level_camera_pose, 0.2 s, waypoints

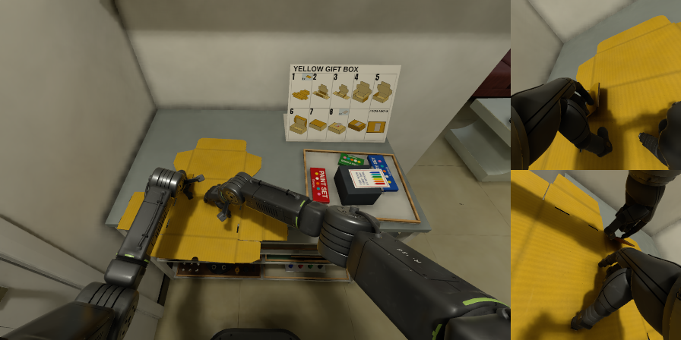R -129 686 391, 0 100 0, -83 0 55, 63, tips 13 -12 102, 13 90 103, 5 37 62, -8 34 56, -17 32 51. L -226 657 448, 16 99 3, 40 -4 -92, 27, tips 13 -11 91, 14 -63 90, 5 -37 62, -8 -34 56, -18 -33 50. Base. Camera 1456, 0 78 63, 100 0 0
R468671348500600500417500555063t500500500i500500500m500500500r500500500l500500500 L444664362516599503540496408027t500500500i500500500m500500500r500500500l500500500 B500500500

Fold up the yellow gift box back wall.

R468674348500600500417500555048t498506501i500499500 L440655364512598513557504418029t500501500i499496501
